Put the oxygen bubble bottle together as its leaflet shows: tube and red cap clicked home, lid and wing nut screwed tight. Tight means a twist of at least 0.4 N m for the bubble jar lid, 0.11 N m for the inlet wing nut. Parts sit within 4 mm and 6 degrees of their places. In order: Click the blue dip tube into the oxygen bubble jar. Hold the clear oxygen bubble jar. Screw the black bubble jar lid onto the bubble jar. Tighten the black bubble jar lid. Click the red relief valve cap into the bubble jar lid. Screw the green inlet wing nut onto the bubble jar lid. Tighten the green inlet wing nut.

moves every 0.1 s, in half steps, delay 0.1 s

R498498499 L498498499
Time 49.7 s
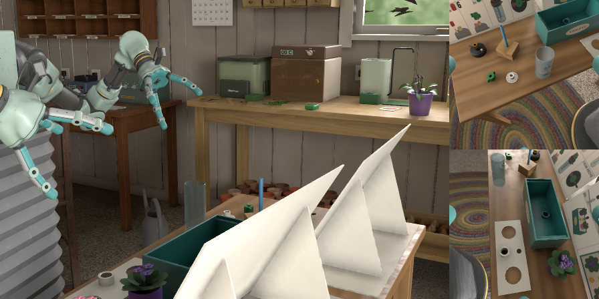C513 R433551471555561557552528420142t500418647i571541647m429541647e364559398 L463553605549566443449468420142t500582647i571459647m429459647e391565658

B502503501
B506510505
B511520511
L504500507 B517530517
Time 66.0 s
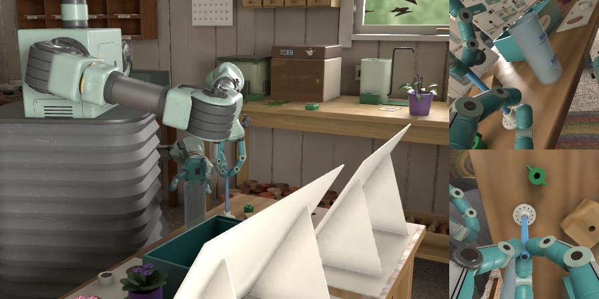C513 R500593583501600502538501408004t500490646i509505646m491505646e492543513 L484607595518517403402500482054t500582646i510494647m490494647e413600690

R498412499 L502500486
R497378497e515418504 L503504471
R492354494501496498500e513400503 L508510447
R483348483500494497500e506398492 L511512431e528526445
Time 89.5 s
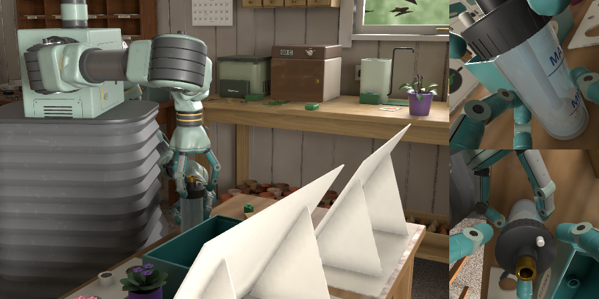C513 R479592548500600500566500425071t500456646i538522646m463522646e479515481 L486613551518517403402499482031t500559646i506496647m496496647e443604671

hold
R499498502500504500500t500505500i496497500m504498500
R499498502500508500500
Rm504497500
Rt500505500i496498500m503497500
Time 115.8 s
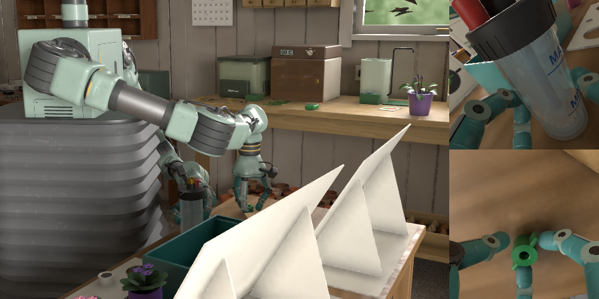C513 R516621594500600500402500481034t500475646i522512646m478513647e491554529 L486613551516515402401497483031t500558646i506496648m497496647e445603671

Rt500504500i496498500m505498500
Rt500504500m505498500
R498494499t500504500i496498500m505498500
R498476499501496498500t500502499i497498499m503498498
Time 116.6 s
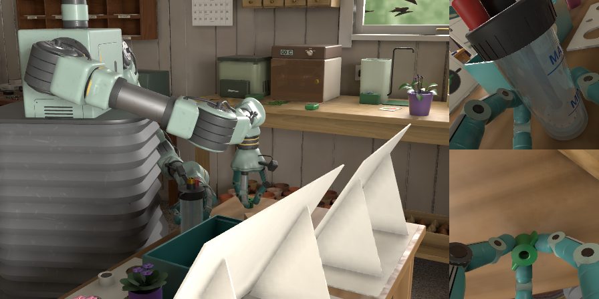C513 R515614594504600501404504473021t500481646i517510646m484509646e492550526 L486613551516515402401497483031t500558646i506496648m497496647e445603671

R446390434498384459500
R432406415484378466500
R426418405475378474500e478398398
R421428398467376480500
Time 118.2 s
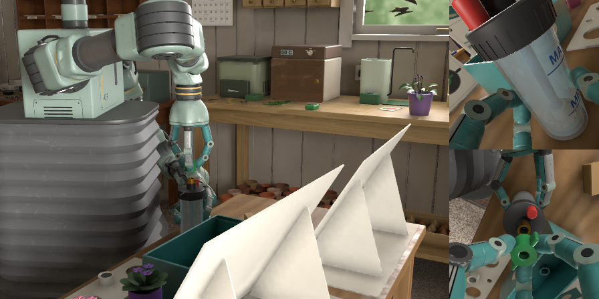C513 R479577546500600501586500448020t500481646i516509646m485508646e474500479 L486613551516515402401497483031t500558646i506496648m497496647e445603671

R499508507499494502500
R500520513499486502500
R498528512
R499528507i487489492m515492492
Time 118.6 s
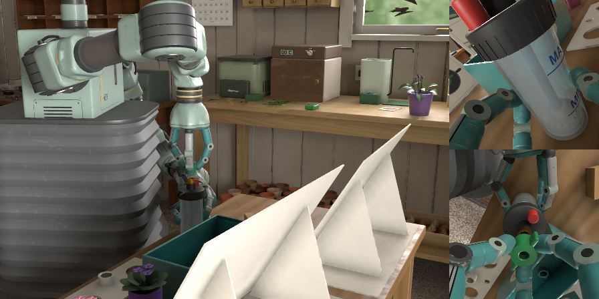C513 R479579548500600500588500452020t500481646i516509646m485508646e475501480 L486613551516515402401498483031t500558646i506496648m497496647e445603671

R499522502500498500500
R498518499
hold
hold
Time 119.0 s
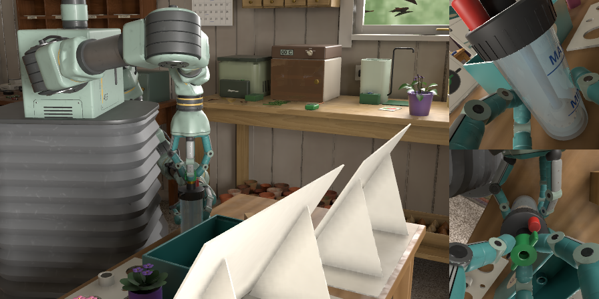C513 R479584548499600500589500454020t500481646i516509646m485509646e477504481 L486613551516515402401497483031t500558646i506496648m497496647e445603671

hold
R499498502500504500500
R499500502498528499500
R499500502498554499500
R499500502498582499500
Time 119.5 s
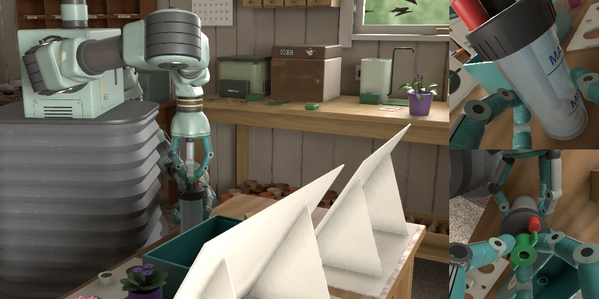C513 R479584548500600500587500450020t500481646i517508646m485509646e477505481 L486613551516515402401498483031t500558646i506496648m497496647e445603671

R499500502500596500500i485492492m513491493
R499500502500604500500
R499500502501606498500i484494492m512488493
R499500502500606500500
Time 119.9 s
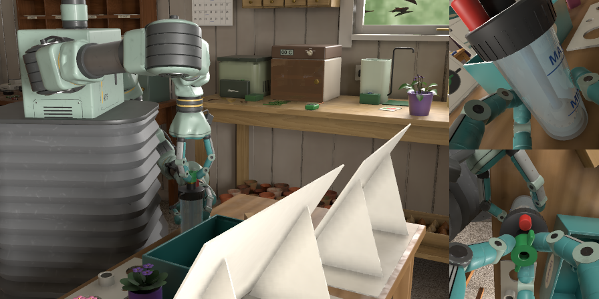C513 R479584548499600500550500413020t500481646i517507646m486510646e477509480 L486613551516515402401498483031t500558646i506496648m497496647e445603671

R500500500498606499500
R500500500498606499500
R497498500498604499500
R497498500501598498500
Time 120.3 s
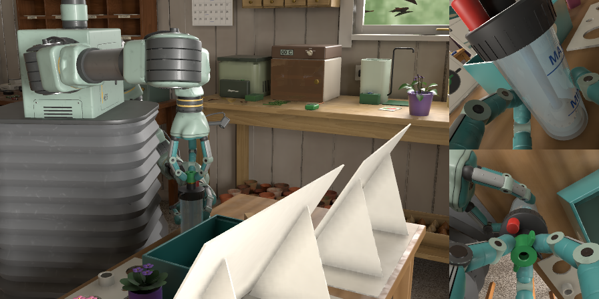C513 R479584548500600499488499401020t500482646i516508646m485509646e477514479 L486613551516515402401498483031t500558646i506496648m497496647e445603671

R497498500500582500500i486493493m512489492
R500498500500550500500t500509496i490495495m508491495
hold
hold
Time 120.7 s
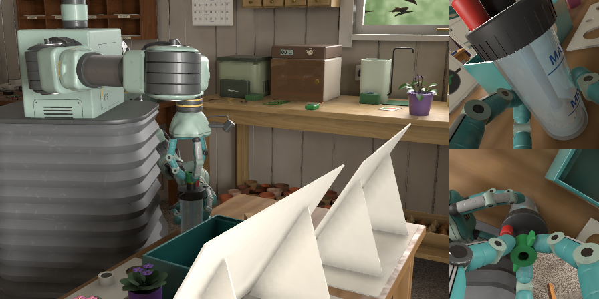C513 R479584548499600500441500419020t500481646i516509646m485509646e477519479 L486613551516515402401497483031t500558646i506496648m497496647e445603671

hold
R497496500t500506497i494496497m506495496
R497494500t500501499i499499499m502499499
R499492502t500499500i501500500m499501500
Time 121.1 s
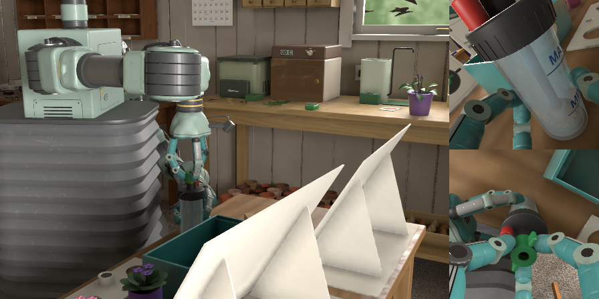C513 R479584548499600500440499420021t500481646i516509646m484509647e477519479 L486613551516515402401498483031t500558646i506496648m497496647e445603671

R499490502t500498500i502501500m498501500
R499488502t500497500i503502500m497502500
R500490500t500495500i504503500m495503500
R508494496t500487500i512507500m488507500
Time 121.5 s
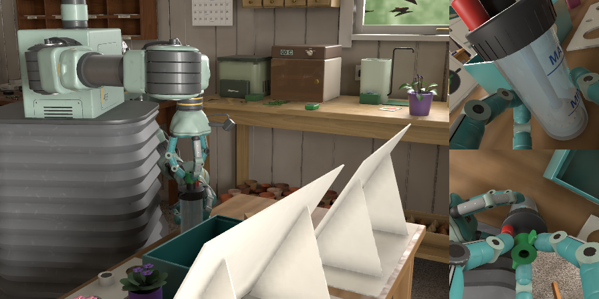C513 R479583548500600500440500420026t500478646i518510646m482510647e477518479 L486613551516515402401498483031t500558646i506496648m497496647e445603671

R518496497500502500500t500487500m488507500
R525498513i509505500
R530498533
R538500539m499501500
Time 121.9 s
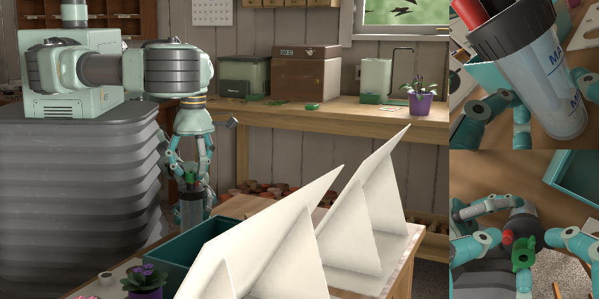C513 R482582548500600500439500421053t500465646i529517646m470517647e477517479 L486613551516515402401498483031t500558646i506496648m497496647e445603671

R547498528
R551498504
R551498482m500497499
R539498462m501497499
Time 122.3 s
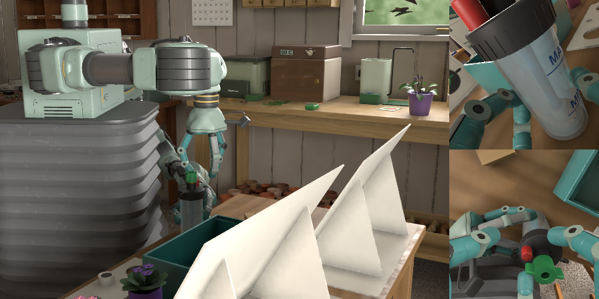C513 R490582553499600500439499421057t500464646i531518646m468520647e481517484 L486613551516515402401497483031t500558646i506496648m497496647e445603671

R522498451m502497499
R498498446
R480498449m504499499
R459498461m504501500
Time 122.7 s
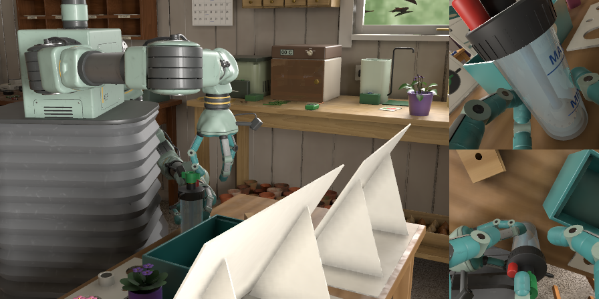C513 R495582546499600500439500421056t500464646i531518646m467516646e477516478 L486613551516515402401497483031t500558646i506496648m497496647e445603671

R450500476
R443500500m501503501
R448500519m499504501
R460500539m498504501
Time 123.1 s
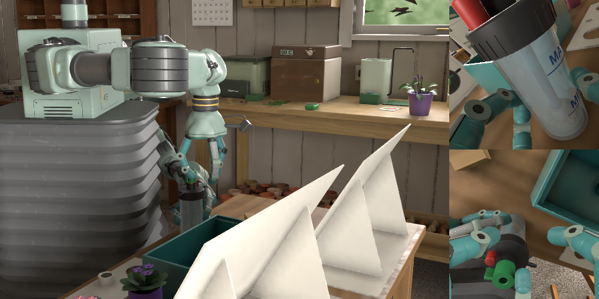C513 R488582541500600500439500421053t500464646i531518646m472515646e472516473 L486613551516515402401498483031t500558646i506496648m497496647e445603671

R476500550m497503501
R500498557m496502501
R519498552m495501501
R538498539m495500501
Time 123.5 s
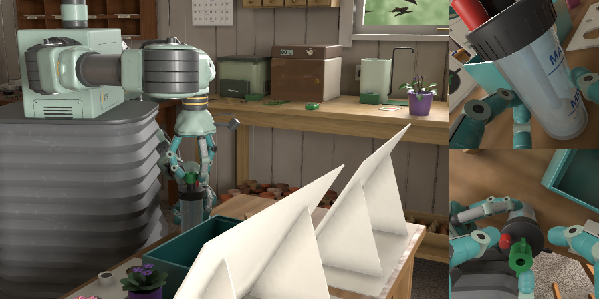C513 R483583548500600500439499421054t500464646i531518646m472520646e477518479 L486613551516515402401498483031t500558646i506496648m497496647e445603671

R549500522m496498500
R552498499m498497500
R549498478m500496499
R534498458m502496499
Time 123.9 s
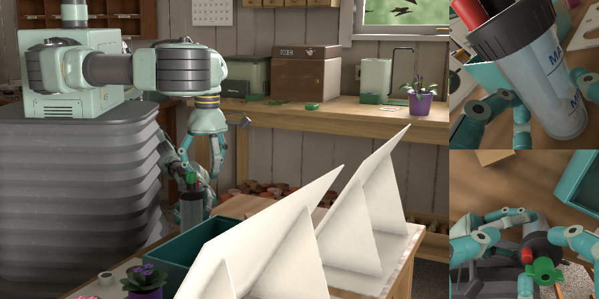C513 R490583553499600500439499421059t500464646i531518646m465521647e481517484 L486613551516515402401497483031t500558646i506496648m497496647e445603671

R518498450m503496499
R495498446m504498499
R476498451m505499499
R457498464m504501500
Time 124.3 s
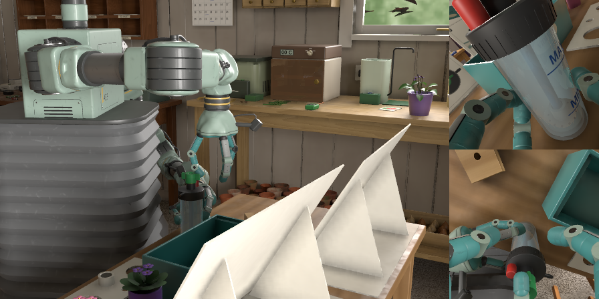C513 R495583545499600500439500421057t500464646i531518646m466516646e477516478 L486613551516515402401497483031t500558646i506496648m497496647e445603671

R446500481m503502500
R445500504m502504501
R450500523m500504501
R464500543m498504501
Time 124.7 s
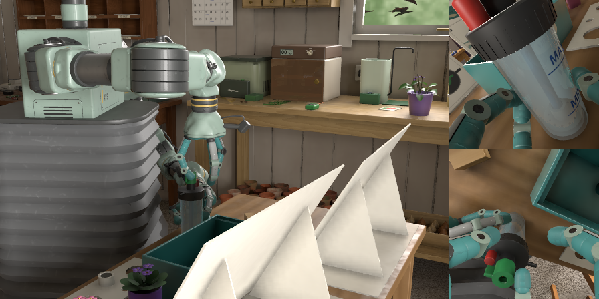C513 R487583541500600500439500421053t500464646i531518646m472515646e472517473 L486613551516515402401498483031t500558646i506496648m497496647e445603671

R481500554
R502498557m496502501
R523498550m495501501
R542498534m495500501
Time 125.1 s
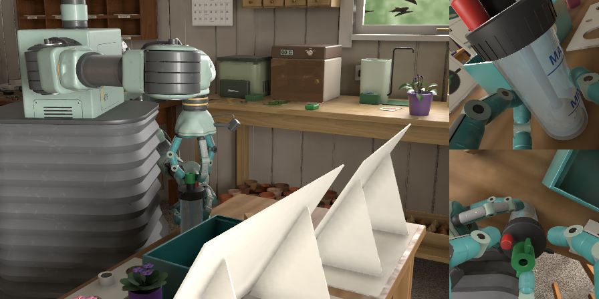C513 R483583549500600500439499421055t500464646i531518646m472520646e478518480 L486613551516515402401497483031t500558646i506496648m497496647e445603671

R551498517m496498500
R552498494m498496500
R546498476
R532498459m502496499
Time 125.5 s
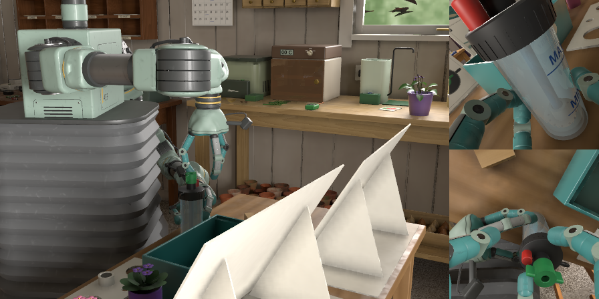C513 R491583553499600500439499421059t500464646i531518646m465521647e481518484 L486613551516515402401497483031t500558646i506496648m497496647e445603671

R517498449m504497499
R502498457
R495496472m505499499
R496484489m505500500
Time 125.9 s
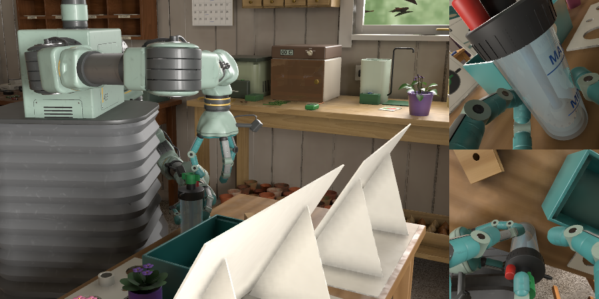C513 R495583545499600500439500421057t500464646i531518646m466516647e477517478 L486613551516515402401497483031t500558646i506496648m497496647e445603671

R497470497m504502500
R475468508
R448476516m499502500
R418490523
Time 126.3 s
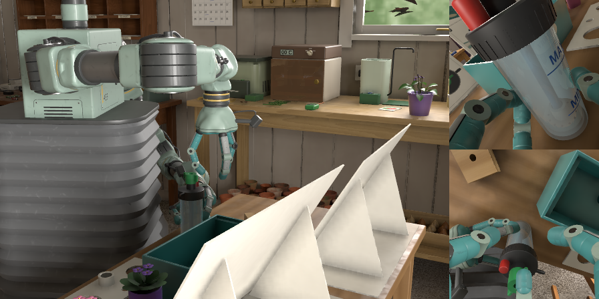C513 R494579544500600500439500421054t500464646i531518646m471517646e475514477 L486613551516515402401497483031t500558646i506496648m497496647e445603671

R411500525
R432516519
R465528510
R489526504
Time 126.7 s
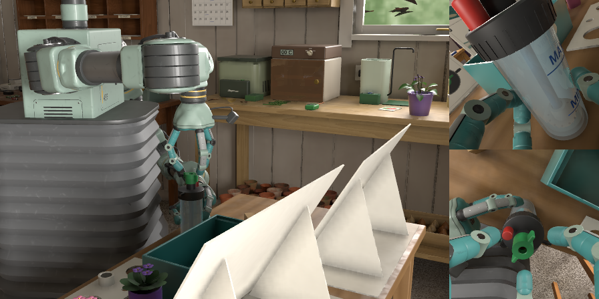C513 R480579548500600500439500421055t500464646i531518646m469518646e477516478 L486613551516515402401498483031t500558646i506496648m497496647e445603671

hold
hold
hold
R500504500500508500500t500504500i497498500m503498500
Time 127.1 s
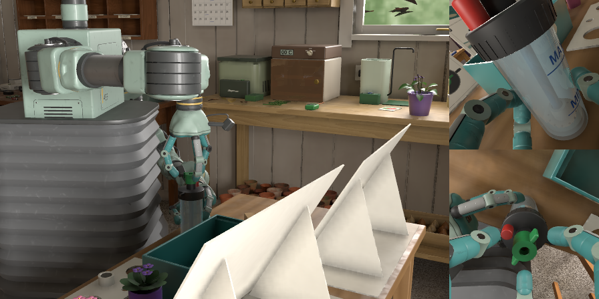C513 R479583548500600500439500421055t500464646i531518646m469518646e477518479 L486613551516515402401497483031t500558646i506496648m497496647e445603671

R500508500500516500500i496498500m504497500
R500508500500516500500t500505500
Rt500504500i496498500m504498500
Rt500504500i497498500m504498500
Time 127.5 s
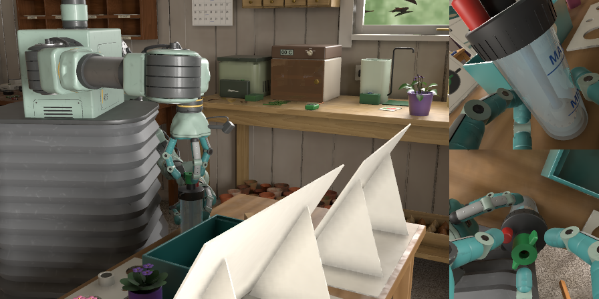C513 R479584548499600500434500425047t500469646i528516646m473516646e477520479 L486613551516515402401497483031t500558646i506496648m497496647e445603671

R499498502498502499500t500504500i497498500m504498500
R499498502498506499500t500504500i497498500m504498500
R499498502500512500500t500504500i497498500m504498500
R500498500500520500500t500504500i497498500m504498500
